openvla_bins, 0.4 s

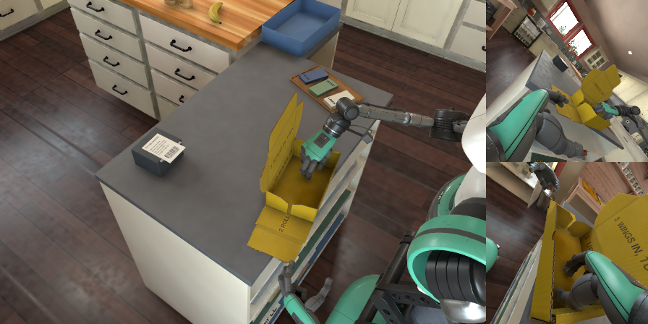R 226 25 1286, -4 62 78, -77 48 -43, 35, tips 19 25 124, 23 78 126, 6 74 125, -10 40 66, -22 39 60. L 168 285 1030, 42 -66 62, 91 32 -27, 84, tips 15 3 124, 24 -96 126, 6 -96 125, -10 -40 66, -21 -39 59. Base. Camera 1871, 0 -65 -76

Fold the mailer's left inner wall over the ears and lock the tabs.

128 128 128 128 128 128 118 125 124 128 128 125 128 128 128 128 128 128 128 128 128 128 128 128 128 128 128 128 223 128 128 128 128 128 128 128 128 128 128 128 128 128 128 128 128 128 128
